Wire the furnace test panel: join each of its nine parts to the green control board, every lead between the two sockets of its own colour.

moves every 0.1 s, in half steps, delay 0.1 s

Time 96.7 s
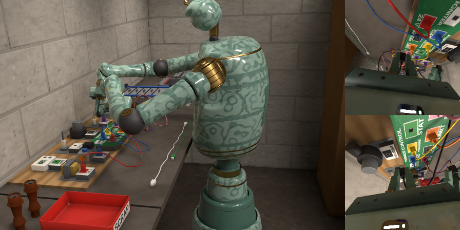C518 R408628662489582444598500480015e482587721 L442628644512582556402500520015e462599549

hold
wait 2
B503500500
B508500500
B513500500
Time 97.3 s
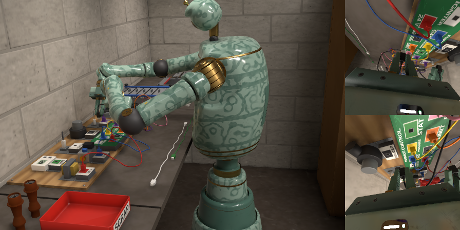C518 R408628662488582444598500480015e481587721 L442628645512582556402500520015e461599549

B517500500
B518500500
B516500500
B512500500
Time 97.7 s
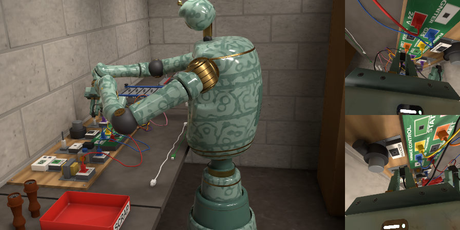C518 R401628664489582444598500480015e475587723 L435629646512582556402501520015e455599550

B507500500
hold
hold
hold
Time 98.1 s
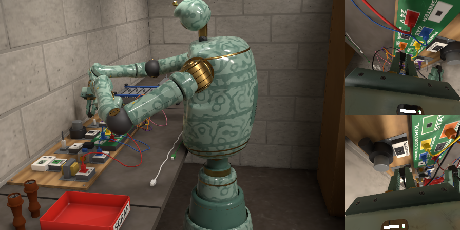C518 R398628664489582444598500480015e472587723 L432628647512582556402500520015e452599551

hold
hold
R498526498 L496528503
R495552495 L493554505
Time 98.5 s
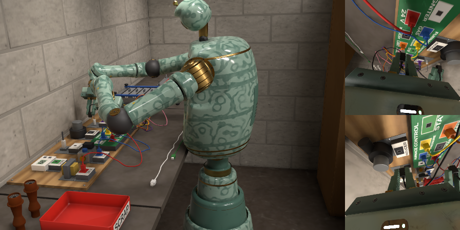C518 R398629664488582444598500480015e472588722 L432629647512582556402500520015e452600551

R495554495 L495556505
R498542500 L498544500
R502526502 L502530500
R502514500 L502518500
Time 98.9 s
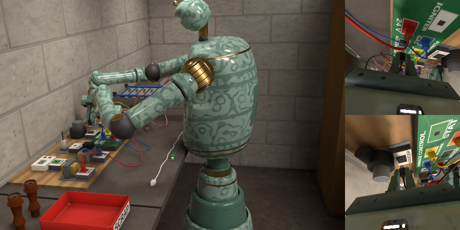C518 R397639664489582444598500480015e472592719 L431640647512582556402501520015e455606552

R502508500
L500502500
hold
hold
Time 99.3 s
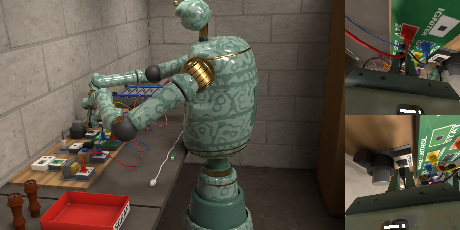C518 R397641664489582444598500480015e472593719 L431642647512582556402500520015e455606552

hold
hold
hold
R500496500
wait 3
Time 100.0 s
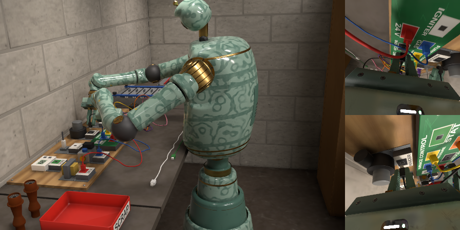C518 R397641664489582444598500480015e472593719 L431642647512582556402500520015e455606552

R501508496 L502508500
R503518493 L502516502500498502500
R503516495 L502516502
R502508498 L502508502
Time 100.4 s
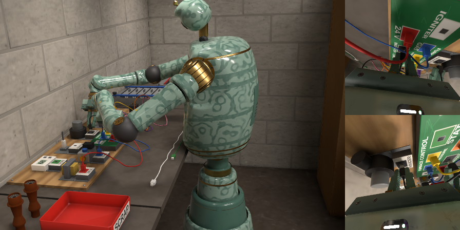C518 R397643663489582444598500480015e472594718 L431645648511582556402500519015e456608552

R499506494 L503506505
R498506490 L502506510
R501504494 L501506506
R500506500 L500506500
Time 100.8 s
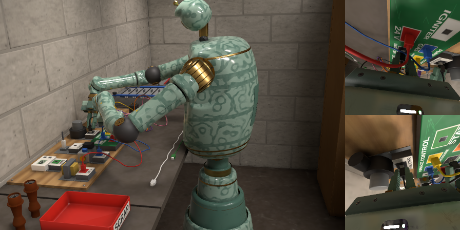C518 R397644662489582444598500480015e472594717 L431646649511582556402499519015e456608553

R500512500500500500500 L500512500
R500520498 L500520500
R500528498 L500528500
R500534498 L500534500
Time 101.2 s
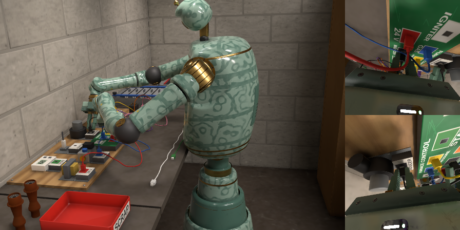C518 R397646662488581443598501480015e472595716 L431647649510581557402499519015e457609553

R500534498 L500532502
R500522498 L500524500
R500510498 L500512502
R500496498 L500498502
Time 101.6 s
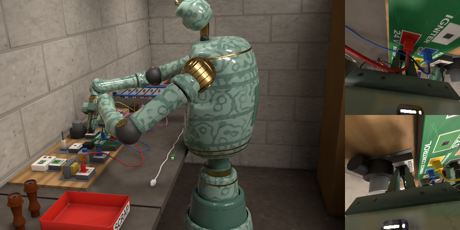C518 R397647662488581443598500480015e472595716 L431648649510581557402499519015e457610553

R500494498 L500496500
L500494500
hold
hold
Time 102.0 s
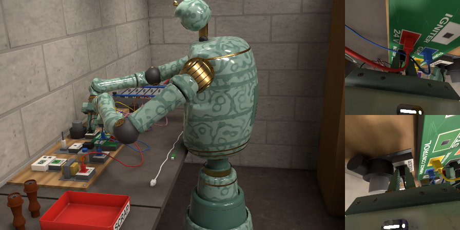C518 R397647662489582444598500480015e472595716 L431648649511582556402500519015e456609553

hold
R500496498498502500510 L502498500502500500510
R500498498498502500508 L502502500502500500508
R502502500
R502500502 L500500498
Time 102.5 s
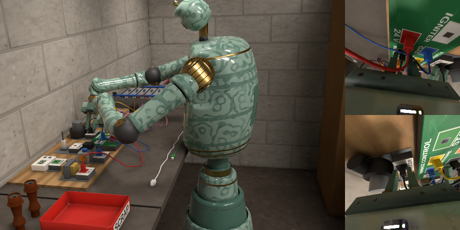C518 R397646662488582444598500479023e472595716 L431648649511582556402500519023e457609553

R502480510 L498480492
R506454519 L499458484
R514426530502500500500e506464548 L500430469498500500500
R524410538508498498500e507450556 L501410455492500502500
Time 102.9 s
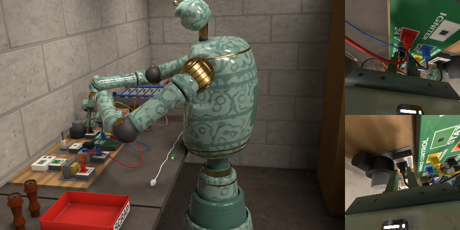C518 R398640665488582444598500479023e473591723 L431642646511582556402500519023e455604549

R538424535521498494500 L505422446478500504500
R553450530535500491500 L512442440465500507500
R568476525543500489500 L522468434458500506500
R583490526547500489500 L528484427455500507500
